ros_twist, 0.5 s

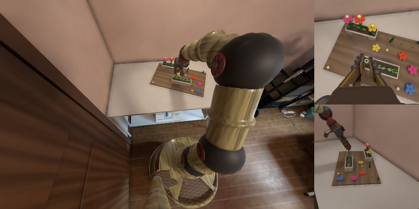R 673 -103 138, 48 -8 -87, -15 -99 0, 12. Camera 42 178 730, 50 -9 -86, -18 -98 0

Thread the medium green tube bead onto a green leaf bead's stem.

twist: {linear: {x: 0.000, y: 0.000, z: -0.007}, angular: {x: 0.00, y: 0.00, z: 0.00}}
gripper: {position: 0.000}
